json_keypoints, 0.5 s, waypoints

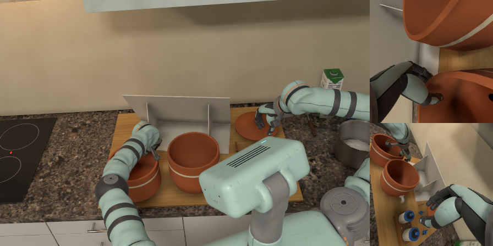R 409 -223 346, 0 0 -100, 97 24 0, 25, tips 13 21 105, 18 58 106, 4 58 105. L 679 113 119, 25 39 -89, -61 77 17, 25, tips 13 -20 105, 18 -58 105, 3 -58 105. Base. Camera -326 230 1127, 73 -20 -66, -32 -95 -7
{"right": {"points": [409.1, -223.3, 465.5, 387.5, -228.8, 345.5, 430.9, -218.1, 345.5], "thumb": [13.0, 20.6, 104.8], "index": [18.1, 57.9, 105.7], "middle": [3.6, 58.0, 105.2]}, "left": {"points": [649.1, 65.7, 225.0, 664.9, 130.3, 122.7, 692.5, 95.7, 115.0], "thumb": [12.5, -20.5, 104.8], "index": [17.9, -58.3, 105.1], "middle": [3.4, -57.9, 105.1]}, "base": [0.0, 0.0, 0.000]}

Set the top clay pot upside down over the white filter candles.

{"right": {"points": [408.6, -222.7, 465.6, 387.7, -228.1, 345.5, 430.9, -217.5, 345.7], "thumb": [13.0, 20.5, 104.8], "index": [18.1, 58.2, 105.7], "middle": [3.7, 57.9, 105.3]}, "left": {"points": [649.6, 65.5, 225.2, 670.8, 123.0, 121.2, 686.8, 103.2, 116.7], "thumb": [12.6, -31.8, 104.9], "index": [17.9, -49.8, 105.2], "middle": [3.4, -47.8, 105.1]}, "base": [-0.2, -0.2, 0.001]}
